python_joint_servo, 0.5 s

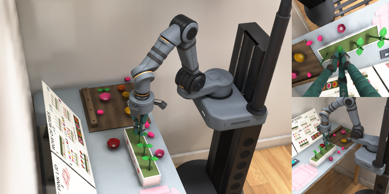R joints -13 -12 9 124 -15 54 -11, 463 144 132, 0 -1 -100, -36 93 -1, 12. Torso joints 714. Base. Camera 821 1331 1332, -23 -74 -63, -96 27 5
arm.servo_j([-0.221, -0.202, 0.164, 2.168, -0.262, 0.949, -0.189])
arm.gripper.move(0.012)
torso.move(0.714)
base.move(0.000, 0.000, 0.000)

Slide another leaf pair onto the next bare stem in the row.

arm.gripper.move(0.022)
